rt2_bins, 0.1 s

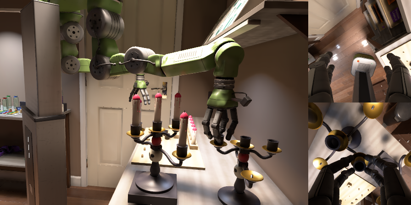R 239 -656 1009, 0 0 -100, -100 10 0, 25, tips 18 -21 147, 18 20 147, -18 19 147, -18 -20 147. L 546 180 966, 0 0 -100, 17 -99 0, 126, tips 18 74 147, 18 -74 147, -18 -74 147, -18 74 147. Base. Camera -342 -1008 1217, 64 75 -17, 76 -65 4

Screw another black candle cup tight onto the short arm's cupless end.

0 128 128 128 128 128 128 210 128 128 128 128 128 128 128 128 128 128 128 128 128 128 128 128 128 128 0 128 128 128 128 128 128 128 128 128 128 128 128 128 128 128
